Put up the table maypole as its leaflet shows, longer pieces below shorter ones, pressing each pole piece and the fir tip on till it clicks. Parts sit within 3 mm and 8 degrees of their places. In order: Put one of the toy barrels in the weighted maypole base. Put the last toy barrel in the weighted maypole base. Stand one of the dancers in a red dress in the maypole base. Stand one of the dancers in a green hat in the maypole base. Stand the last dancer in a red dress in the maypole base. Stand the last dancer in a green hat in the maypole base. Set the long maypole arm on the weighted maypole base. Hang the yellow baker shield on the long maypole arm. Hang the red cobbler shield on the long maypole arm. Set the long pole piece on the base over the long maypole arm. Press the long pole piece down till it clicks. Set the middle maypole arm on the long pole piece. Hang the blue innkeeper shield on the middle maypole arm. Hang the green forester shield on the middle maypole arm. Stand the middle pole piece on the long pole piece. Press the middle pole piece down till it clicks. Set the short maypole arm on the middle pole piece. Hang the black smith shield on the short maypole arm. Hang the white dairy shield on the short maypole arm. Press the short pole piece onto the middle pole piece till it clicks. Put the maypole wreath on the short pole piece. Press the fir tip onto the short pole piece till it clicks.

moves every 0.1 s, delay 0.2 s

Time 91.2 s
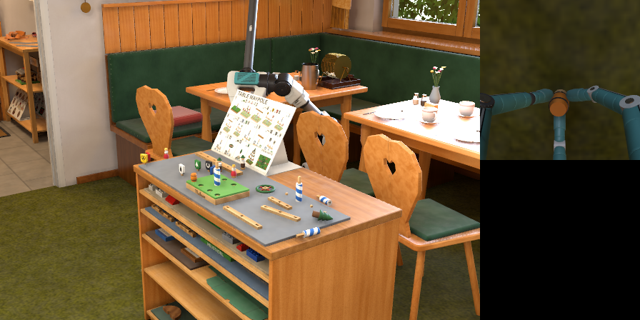C519 R607898999500600500502500400019t500484698i513508699m485508699e626747999

R515498516
R507498508
R502498503
hold
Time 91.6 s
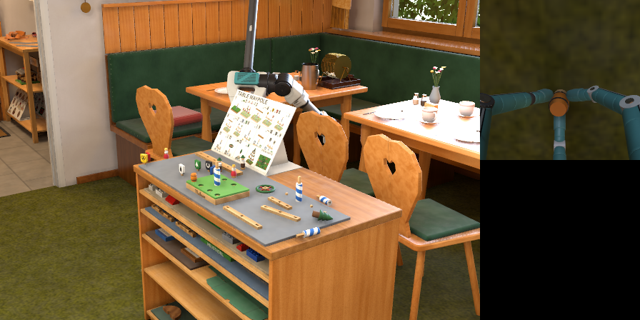C519 R613898999500600500502500400019t500484698i513508699m485508699e624748999

hold
hold
R500496500
R500492502e497498500
R500486503501500500500e495493498
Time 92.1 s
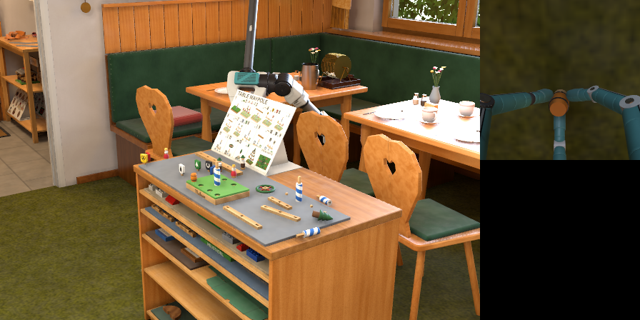C519 R614897999500600500502500400019t500484698i513508699m485508699e625747999

R500478504e492487496
R500472503i485492494m517492493e490481494
R500467503e491477493
R499463502501500500500e494474493
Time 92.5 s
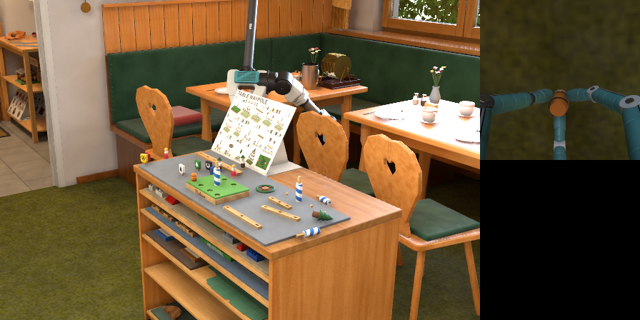C519 R614892999500600501502501400019t500484698i513508699m485508699e624743999

R499465501e492474494
R499466500e490475494
R499468500e488476495
R499471500e486478496
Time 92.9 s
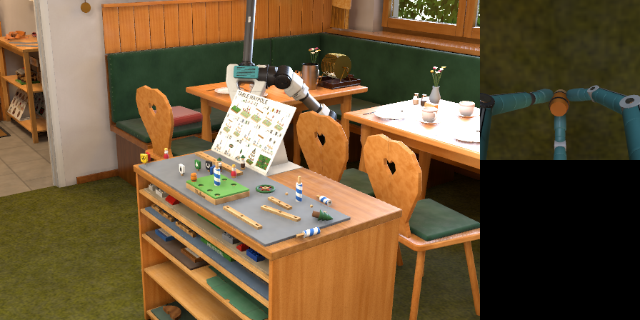C519 R614881999500600502502502400019t500484698i513508699m485509699e622733999

R499471499e487478496
R500472499e486479497
R499471499e487478497
R499472498e486479497
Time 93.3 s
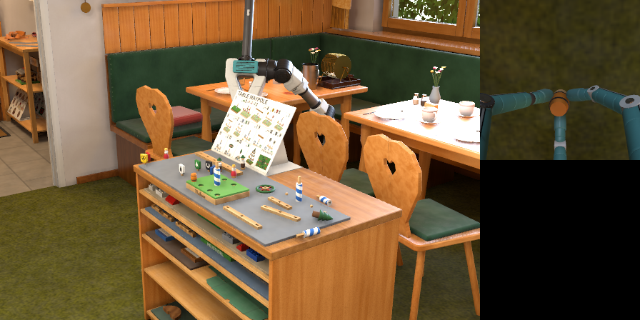C519 R614871999500600502502502400019t500484698i513508699m485509699e619725999

R500471498e486478497
R499471498e485478497
R499471498e485477498
R499470498i484492494m516490494e485477498
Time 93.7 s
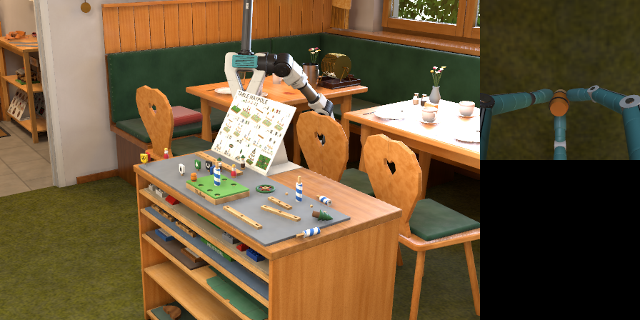C519 R614863999499600502502502400019t500484698i513508699m485509699e615717999

R498471497499500499500e485477498
R499472497e484478499
R499473497e484478500
R499473497e484478500
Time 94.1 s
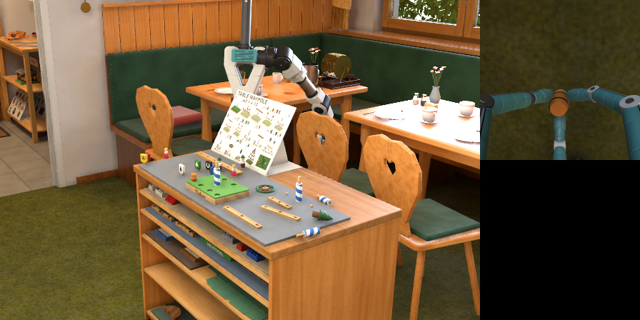C519 R614854999500600502502502400019t500484698i513508699m485508699e612709999

R499473497e483478500
R499476497499500500500e477481502
R498482496e475486504
R498489495e480492504
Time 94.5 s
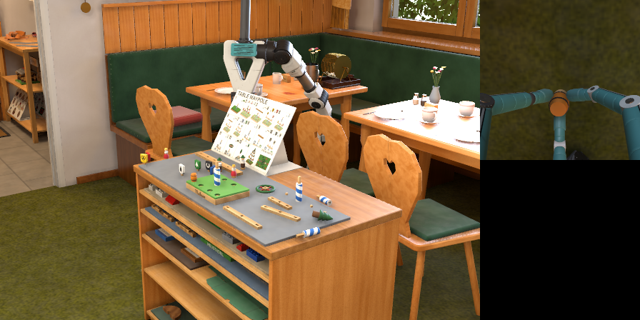C519 R614846999500600501502501400019t500484698i513508699m485508699e607701999

hold
hold
hold
hold
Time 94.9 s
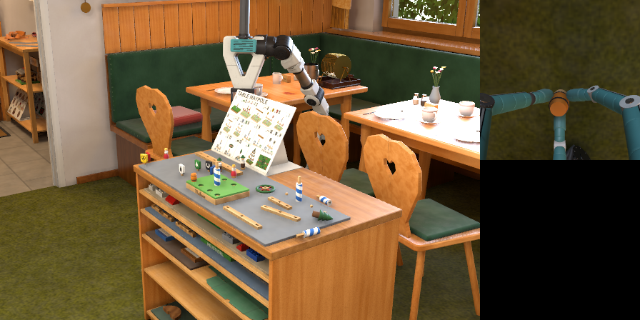C519 R614844999500600500502500400019t500484698i513508699m485508699e602699999

hold
R502490497
R504482493
R508470486
R510461481
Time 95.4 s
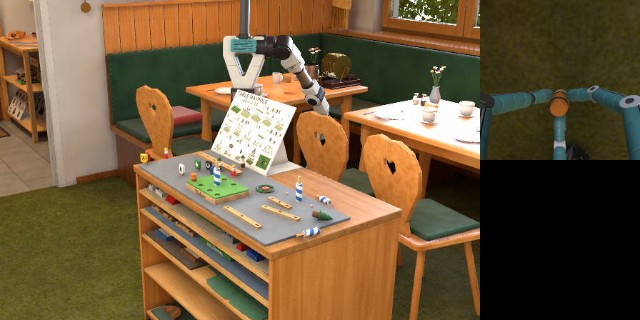C519 R614842999500600500502500400019t500484698i513508699m485508699e606697999

R512455478
R511454477m517492494
R509459480
R507468484
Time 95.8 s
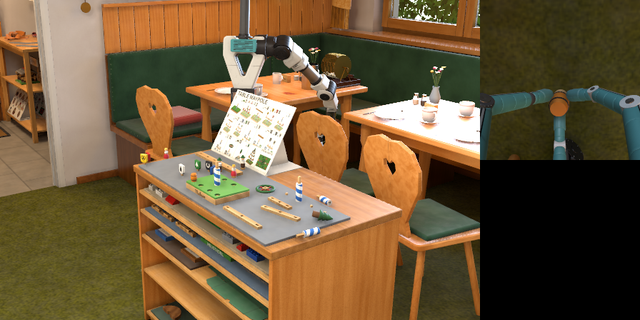C519 R618829999501600501502501400019t500484698i513508699m485508699e622686999

R504480490
R501489495
hold
R499497499
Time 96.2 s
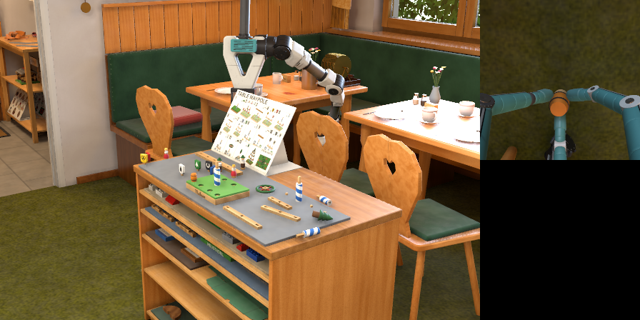C519 R620822999500600501502501400019t500484698i513508699m485509699e629680999

hold
hold
Re499500504
Re501495509
Re502492514
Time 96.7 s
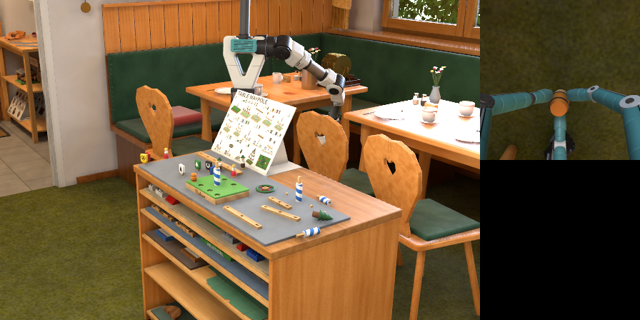C519 R620821999500600500502500400019t500484698i513508699m485509699e629679999

Re502490517
Re501489519
Re500489519
Re499489519
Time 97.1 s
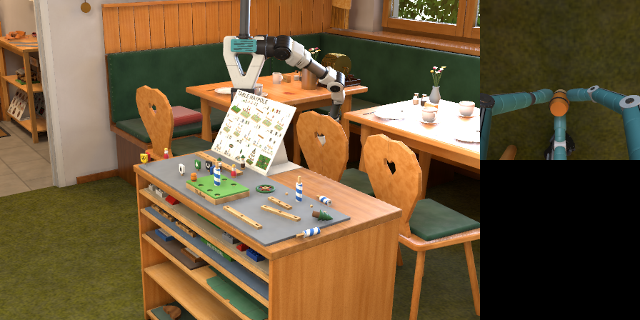C519 R620821999500600500502500400019t500484698i513508699m485509699e630676999

Re498490519
Re498490519
Re497491519
Re497492518
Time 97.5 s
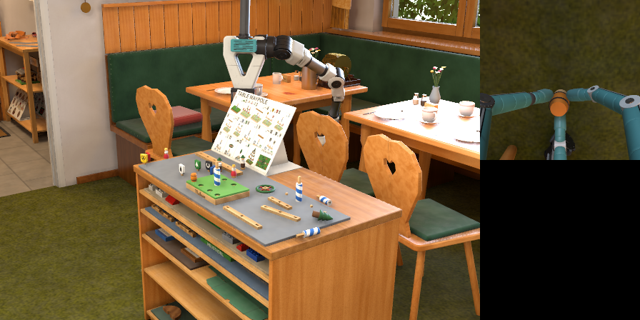C519 R620821999500600501502501400019t500484698i513508699m485509699e630672999

hold
hold
hold
hold
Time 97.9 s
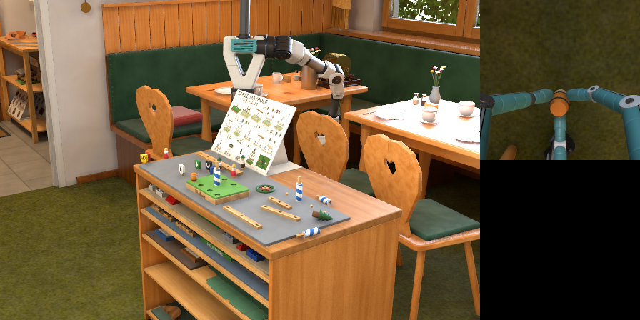C519 R620821999500600500502500400019t500484698i513508699m485509699e630669999

hold
R501487497
R503475495i484493494m516490494
R506457492500500500500
R507444489
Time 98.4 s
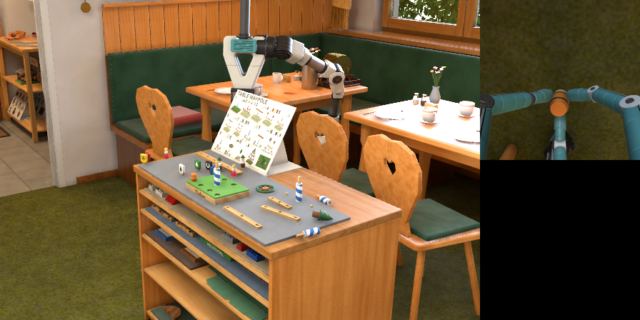C519 R621819999500600501502501400019t500484698i513508699m485509699e631666999

R509434488
R509429487
R509427488
R509426488
